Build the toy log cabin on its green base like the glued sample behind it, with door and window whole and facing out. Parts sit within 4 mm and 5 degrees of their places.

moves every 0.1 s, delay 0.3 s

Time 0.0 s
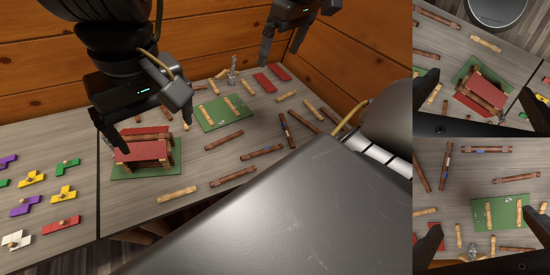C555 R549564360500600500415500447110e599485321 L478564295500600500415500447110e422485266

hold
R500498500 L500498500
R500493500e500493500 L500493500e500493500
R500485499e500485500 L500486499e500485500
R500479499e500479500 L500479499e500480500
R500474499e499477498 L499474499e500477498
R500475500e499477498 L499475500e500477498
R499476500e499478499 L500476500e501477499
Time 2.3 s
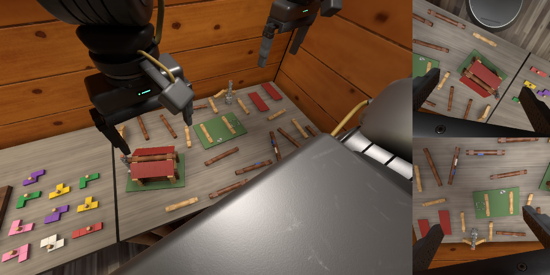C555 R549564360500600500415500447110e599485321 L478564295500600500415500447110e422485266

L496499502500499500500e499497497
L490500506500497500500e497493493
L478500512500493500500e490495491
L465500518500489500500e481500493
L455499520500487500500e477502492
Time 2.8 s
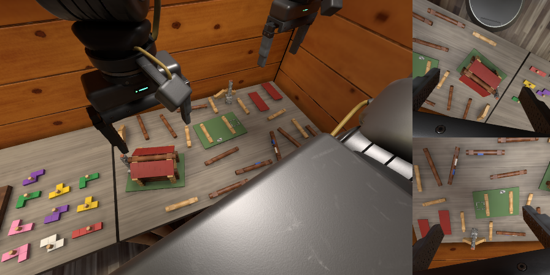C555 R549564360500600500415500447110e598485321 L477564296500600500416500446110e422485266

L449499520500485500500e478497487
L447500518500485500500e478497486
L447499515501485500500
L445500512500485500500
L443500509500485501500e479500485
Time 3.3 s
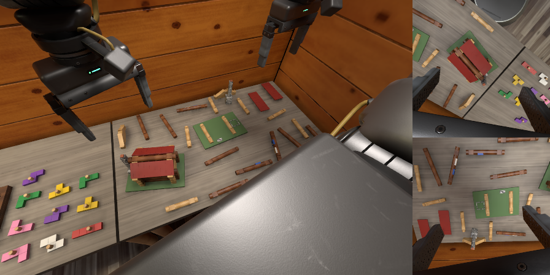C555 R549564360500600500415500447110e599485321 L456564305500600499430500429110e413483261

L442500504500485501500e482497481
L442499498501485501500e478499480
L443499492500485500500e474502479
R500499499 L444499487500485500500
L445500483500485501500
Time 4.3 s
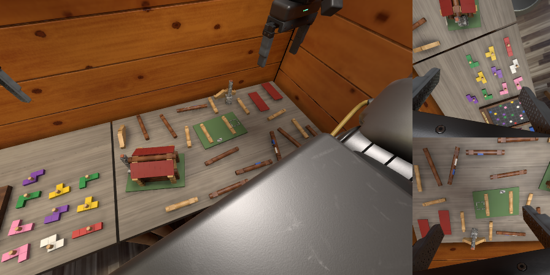C555 R549564360500600500415500447110e599485321 L397563302501600500478500402110e387486241

L474499482500491501500e494498482
L484500488500494500500
L492500494
hold
hold
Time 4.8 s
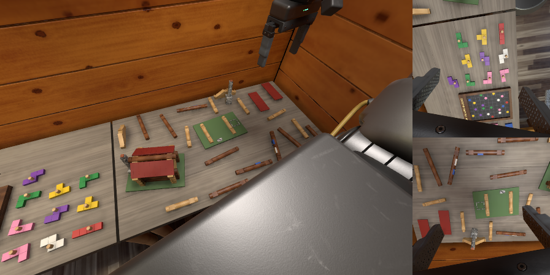C555 R549564360500600500415500447110e599485321 L377564290501600500499500400110e379486228

L500499500
hold
L500500500
B497500494
B490500479
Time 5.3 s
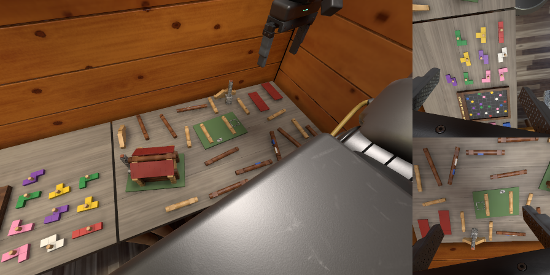C555 R549564360500600500415500447110e599485321 L376563289501600500500500400110e378486226

R502500499 B483501461
R505499497 L505497499500500501500 B478501449
B477501449
B481501460
L498501499 B490500478
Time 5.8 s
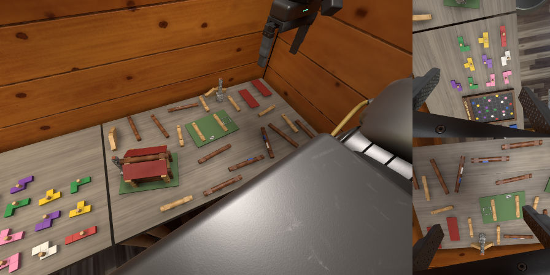C555 R549564359501600500415500447110e597485323 L376564289501600500500500400110e378486223

hold
R491500504 L491505502
R494501503
hold
hold
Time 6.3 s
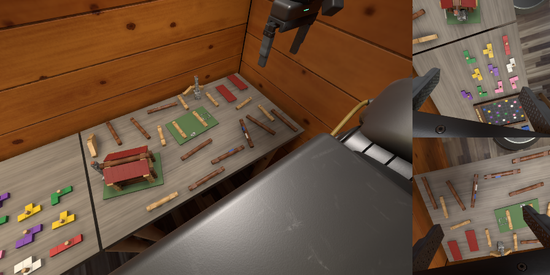C555 R549564360500600500415500447110e599486321 L376563289500600500500500400110e378486227

R504499498 L504497498
hold
hold
hold
hold
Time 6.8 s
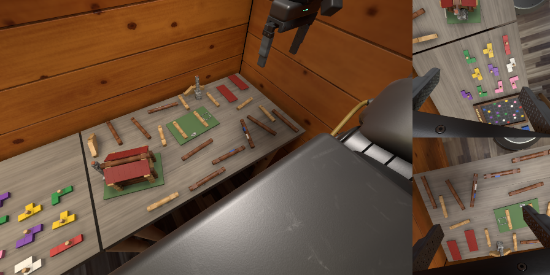C555 R549564360500600500415500447110e598485321 L376563289500600500500500400110e377486226

hold
R503500500
R504500501500499501500
R507500502501498501500
R511500503501497502500
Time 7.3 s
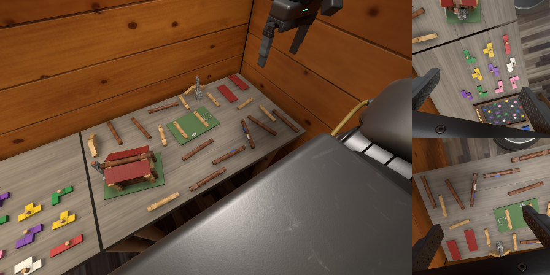C555 R549564360500600500415500447110e598485321 L376563289500600500500500400110e378486226

R515501504501497503500e514505492
R519501504501496503500e516505490
R523502504502494504500e520508489
R524504505502493504500e523512489
R525507505502492505500e524515488
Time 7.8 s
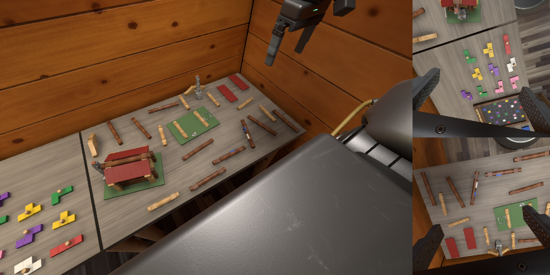C555 R555564361496600501418498443110e604487319 L376564289500600500500500400110e378486226

R526510504502491505500e526518488
R527513503503490506500e527522488
R527516502503488506500e527525489
R526520501503486506500e527529490
R522525501503485507500e525532492
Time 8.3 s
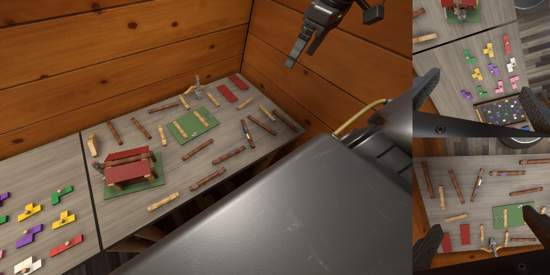C555 R568568363487599504427493432110e616495313 L376564289500600500500500400110e378486226

R517529500503483507500e523535495
R513532500504480507500e521538498
R508534500505478507500e517539501
R502537499505476507500e514541504
R495538499506474507500e510541508
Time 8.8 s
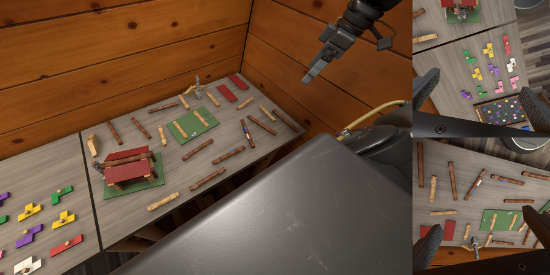C555 R579581364472596503451489414110e630511308 L376563289500600500500500400110e378486226

R489538500507472507500e505542513
R484537501508471506500e500538516
R479536501509469506500e496537519
R474534502509467506500e492535524
R471530503511466505500e487530527
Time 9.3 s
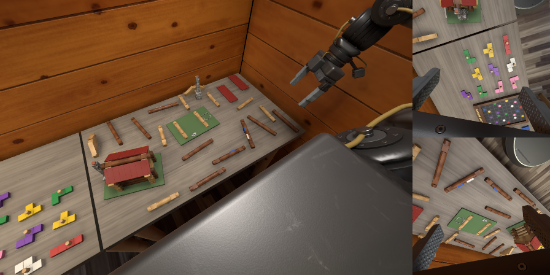C555 R577601364459591497497495400110e636533311 L376564289500600500500500400110e378486226

R470527502512465504500
R471522504512465503500
R472519504512465502500
R474515505513465501500e478507527 Le500500501
R477511507514465500500e478498525
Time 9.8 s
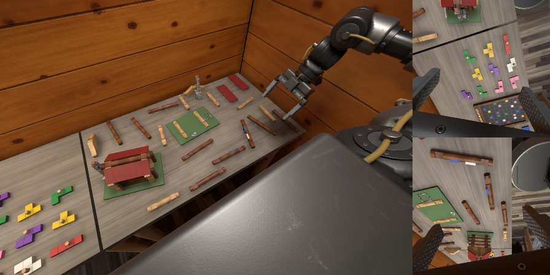C555 R563617365455589487556516419110e631549323 L376563289500600500500500400110e378486226

R479507510515462499500e475493527
R482505510514464498500e475491525
R488502511512468497500e477488520
R492499512512469496500e478484518
R496496513511471495500e479482516
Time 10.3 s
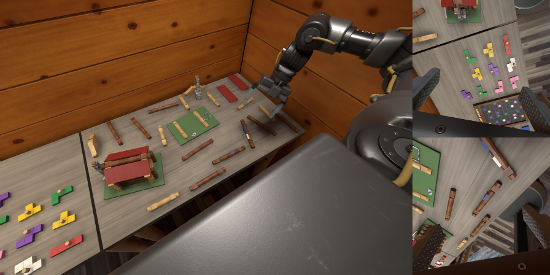C555 R551623369466592482592529475110e619552338 L376563289500600500500500400110e378486226

R499494514510474495500e483480512
R501492515510476495500e482480510
R503491514509478494500e484481508
R505490514508480494500e486481506
R506489513507482494500e488481504
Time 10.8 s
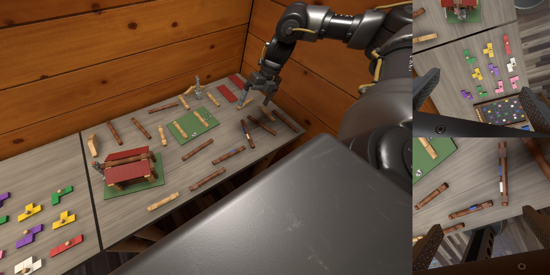C555 R548622376482597487593521531110e608543347 L376564289500600500500500400110e378486226

R506489511506485494500e490483503
R506490510505488495500e492486502
R506492509504491496500e493488501
R505494507503493497500e495490500
R503495504502495498500
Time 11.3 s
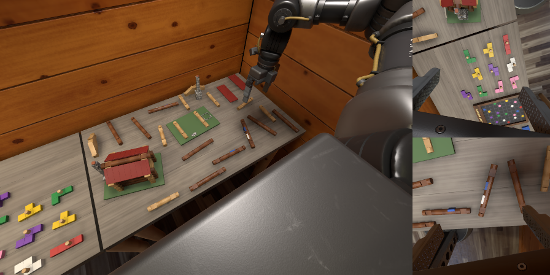C555 R551617383495600496578506562110e601534350 L376564289500600500500500400110e378486226

R502497502501497499500
R501499500500499499500
R500500500
hold
hold
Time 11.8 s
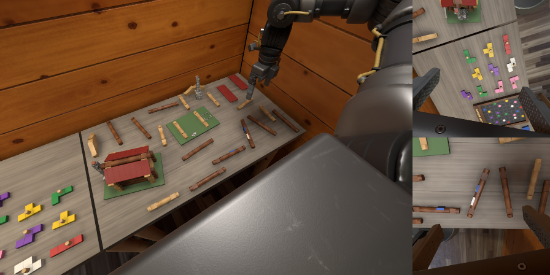C555 R553614386500600500571500570110e599529350 L376563289500600500500500400110e378486226

R505504502500500500460
R512512504500500500460
R519529506500500500460
R524545508500500500460
R526555509500500500460
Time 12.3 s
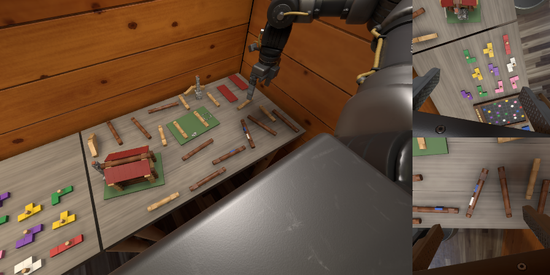C555 R554615387500600500571500570104e599530350 L376563289500600500500500400110e378486226

R525557510501500500468e509536500
R523558508e507541500
R521558507
R515552505
R509542504
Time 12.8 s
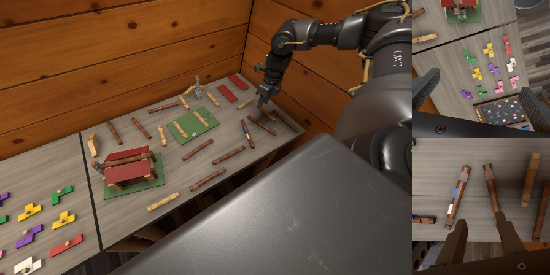C555 R566641391500600500571500570036e603542351 L376563289500600500500500400110e378486226

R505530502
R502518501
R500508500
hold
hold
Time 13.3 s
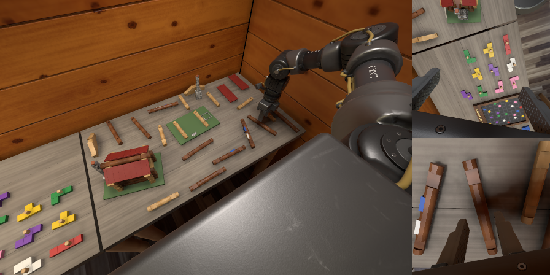C555 R572663393500600500571500570036e600556352 L376563289500600500500500400110e378486226

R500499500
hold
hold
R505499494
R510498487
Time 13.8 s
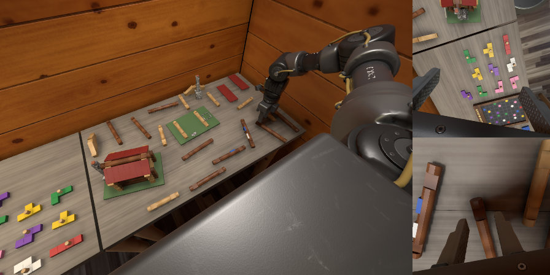C555 R572664393500600500571500570036e600557353 L376563289500600500500500400110e378486226

R517499480
R520501476500500501500
R518502479
R511501487
R505500495
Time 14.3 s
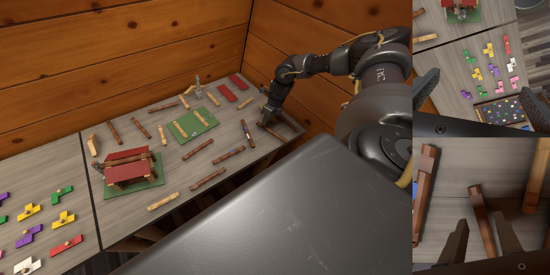C555 R578664387500600500571500570036e605556349 L376563289500600500500500400110e378486226

hold
hold
hold
R501510498
R502521497500500499500
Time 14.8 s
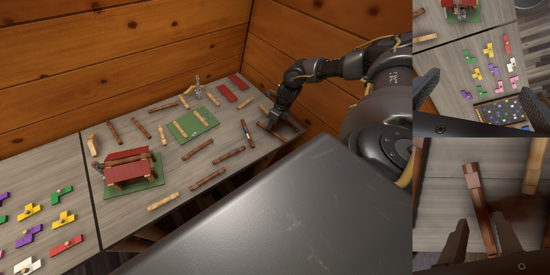C555 R582664382499600500571500570036e612556344 L376563289500600500500500400110e378486226

R502523497
R500519500
R500514500
R500509500
hold
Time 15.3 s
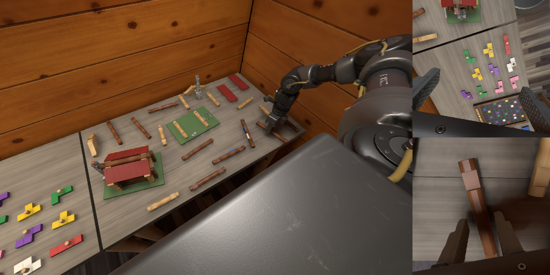C555 R582672381500600500571500570036e610559346 L376563289500600500500500400110e378486226

hold
hold
R500500500
R500500500500500500477
hold
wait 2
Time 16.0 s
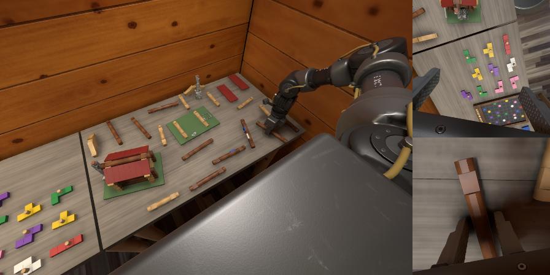C555 R582675381500600500571500570036e608561347 L376563289500600500500500400110e378486226

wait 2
R500500500500500500493
hold
R500498500
R500492500
R497486500
R483480502500505500500
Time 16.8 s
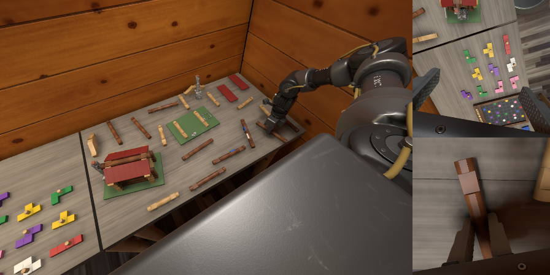C555 R582675381500600500571500570020e608561347 L376563289500600500500500400110e378486226

R468478505500510500500
R456481508500516500500
R449486510500522500500
R447491509499524500500
R448494509499524500500
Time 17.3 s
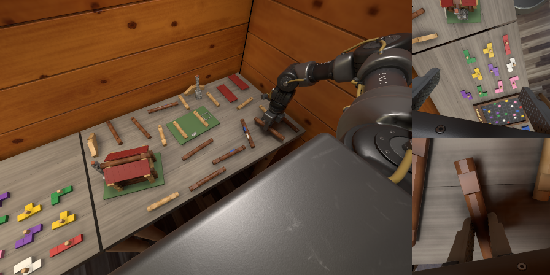C555 R575668383500600500576500565020e607558348 L376563289500600500500500400110e378486226

R449495509500524500500
R448496509500524500500
R449497509500524500500
R448497509500524500500
R448498509501524500500
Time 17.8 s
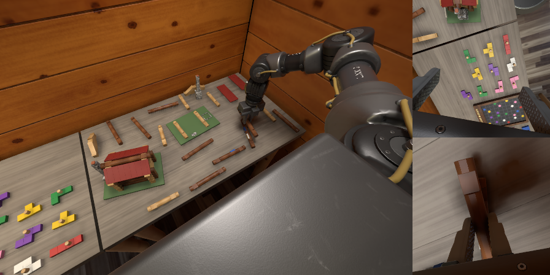C555 R548663388500600500596500528020e589559358 L376563289500600500500500400110e378486226

R448499509501524500500
R448499509500524500500
R449499509500524500500
R447500510500524501500
R448502510501523500500
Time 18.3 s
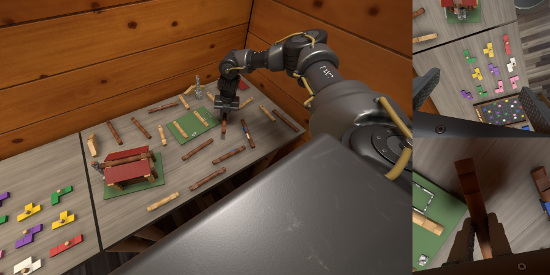C555 R521662392500600500599500483020e566563364 L376563289500600500500500400110e378486226

R448503509501524500500
R451503509501524500500
R458504508500522500500
R465506506500521500500e432511472
R477507504500516500500e445512471
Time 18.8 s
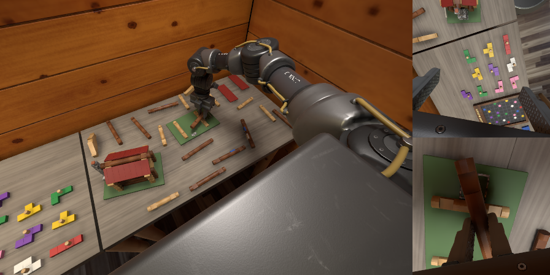C555 R493662397500600500582500442020e536569362 L376563289500600500500500400110e378486226

R485503505501510500500
R494501504
R499499502501501500500
hold
hold
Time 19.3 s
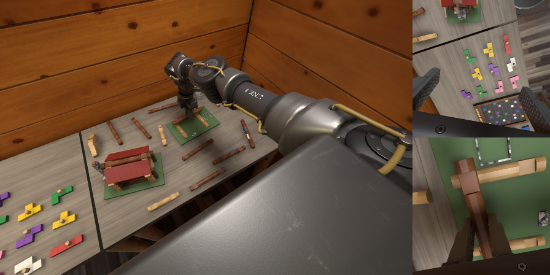C555 R477666400500600499559499419020e506575349 L376564289500600500500500400110e378486226

R500510501500501500500
R500518501
R500516500
R500508501500500500500
R501506501
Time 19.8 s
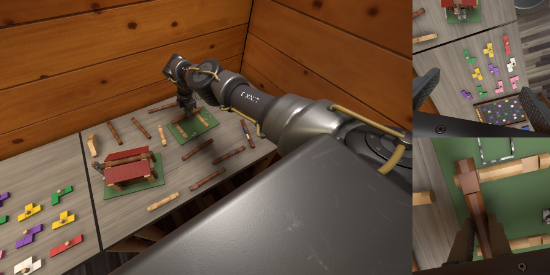C555 R476667401500600500558500418020e504577348 L376563289500600500500500400110e378486226

R501505500
R500503500
R500502500
hold
R500501500
